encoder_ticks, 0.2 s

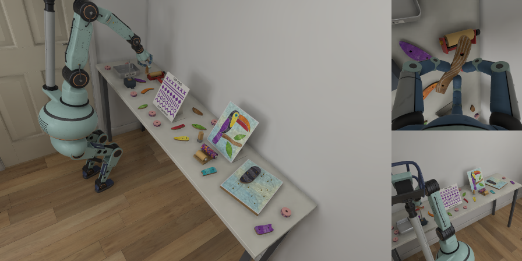R joints 4 0 119 3 18 44, 489 -35 130, 52 -3 -86, 53 -77 35, 23, tips 0 -21 132, 17 10 132, -15 10 131. Torso joints 157. Base. Camera -632 -1353 981, 63 45 -63, 67 -73 15
2097,2052,3407,2087,2253,2551,23,0,-21,132,17,10,132,-15,10,131,157,0,0,2048

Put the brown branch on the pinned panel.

2165,2005,3458,2129,2266,2587,8,0,-18,130,15,6,130,-14,8,130,157,0,0,2048
